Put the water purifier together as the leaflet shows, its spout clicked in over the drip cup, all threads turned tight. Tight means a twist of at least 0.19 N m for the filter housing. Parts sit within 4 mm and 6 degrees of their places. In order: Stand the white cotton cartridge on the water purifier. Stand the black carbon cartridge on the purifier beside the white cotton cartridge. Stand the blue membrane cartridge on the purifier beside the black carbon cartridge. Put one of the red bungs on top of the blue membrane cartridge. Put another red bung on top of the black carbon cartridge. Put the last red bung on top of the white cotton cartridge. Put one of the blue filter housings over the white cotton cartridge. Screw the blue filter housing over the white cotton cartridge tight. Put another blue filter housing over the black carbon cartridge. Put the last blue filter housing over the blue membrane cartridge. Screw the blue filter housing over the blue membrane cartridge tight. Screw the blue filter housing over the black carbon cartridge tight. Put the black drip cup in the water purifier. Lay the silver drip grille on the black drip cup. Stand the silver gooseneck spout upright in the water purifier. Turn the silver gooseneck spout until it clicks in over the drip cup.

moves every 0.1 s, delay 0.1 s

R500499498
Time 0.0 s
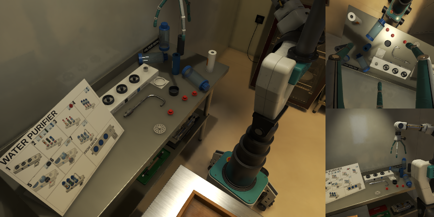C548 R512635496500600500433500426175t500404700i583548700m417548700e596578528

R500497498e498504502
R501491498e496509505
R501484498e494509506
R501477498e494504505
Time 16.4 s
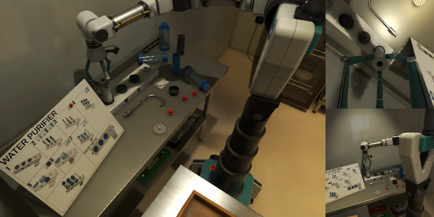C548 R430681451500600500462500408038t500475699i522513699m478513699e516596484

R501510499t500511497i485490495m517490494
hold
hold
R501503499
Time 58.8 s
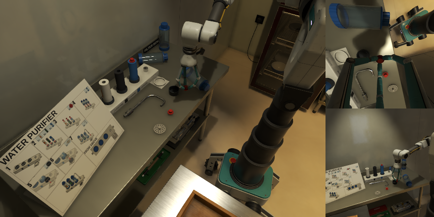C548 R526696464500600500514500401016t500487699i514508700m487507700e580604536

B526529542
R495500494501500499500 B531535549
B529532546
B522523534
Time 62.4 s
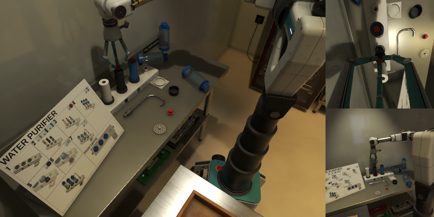C548 R445670473500600500530500405016t500487699i514508700m487507700e530588507

hold
hold
R501499499
hold
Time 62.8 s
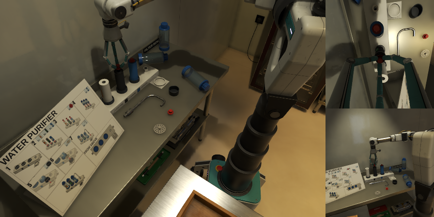C548 R444670473500600500530500405016t500487699i514508700m487507700e530588507

hold
hold
hold
R501498498
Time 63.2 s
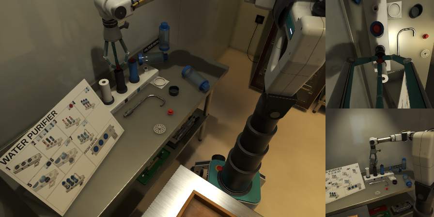C548 R444671473500600500530500405016t500487699i514508700m487507700e530588507

hold
hold
R501503497
R501508496
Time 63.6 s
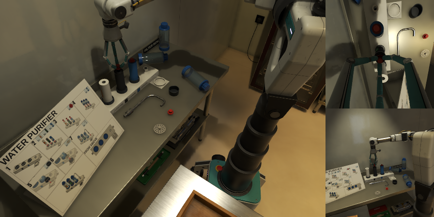C548 R444670472500600500530500405016t500487699i514508700m487507700e530588507

R501512496
R501513498
R501512499
R501514498
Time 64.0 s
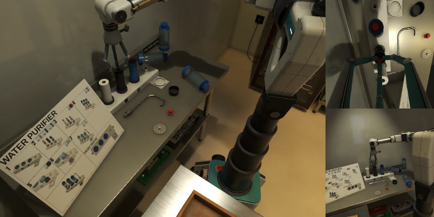C548 R444674472500600500530500405016t500487699i514508700m487507700e529590507

R501517498
R501518498
R502516498
R502515499
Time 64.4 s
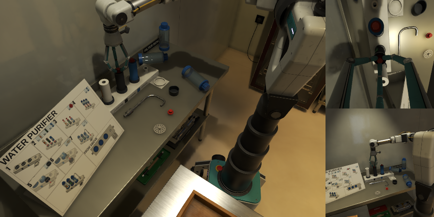C548 R444676472499600500530500405016t500486699i514508699m488508699e529592506

R502511499
R502508499
R502504499
R502501499
